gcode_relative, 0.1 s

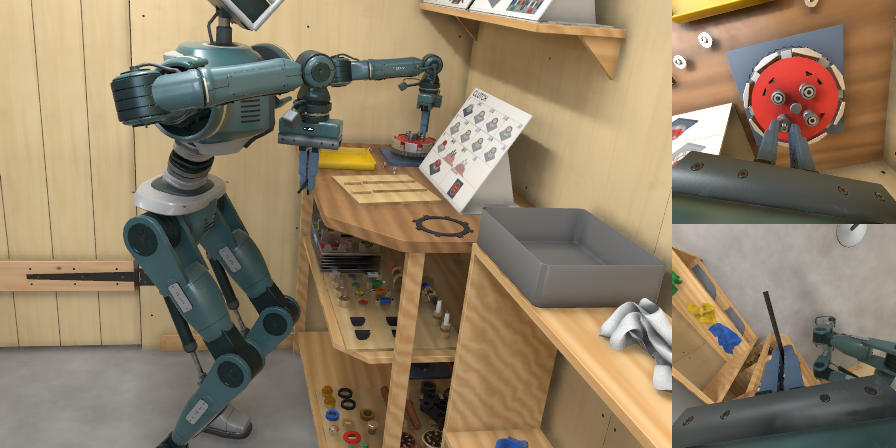R 382 -356 1027, 0 0 -100, -99 -13 0, 4. L 434 644 947, 0 0 -100, 1 100 0, 16. Base. Camera 758 -1472 1388, -25 90 -35, 95 30 7

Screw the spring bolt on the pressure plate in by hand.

T1 G91 G1 X0.0 Y0.0 Z0.0 A0.0 B0.0 C0.0 S0.5
T2 G91 G1 X0.0 Y0.0 Z0.0 A0.0 B0.0 C12.1 S15.5
